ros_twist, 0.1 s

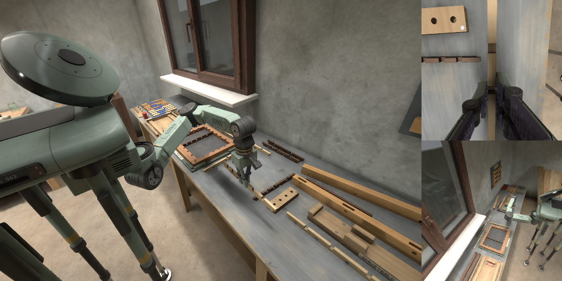R 563 -201 113, 1 0 -100, -100 6 -1, 9. Base. Camera 187 -646 672, 41 75 -52, 83 -54 -12

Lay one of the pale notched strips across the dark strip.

twist: {linear: {x: 0.059, y: 0.261, z: -0.001}, angular: {x: 0.01, y: 0.01, z: 0.04}}
gripper: {position: 0.000}
cmd_vel: {linear: {x: 0.000, y: 0.000}, angular: {z: 0.00}}
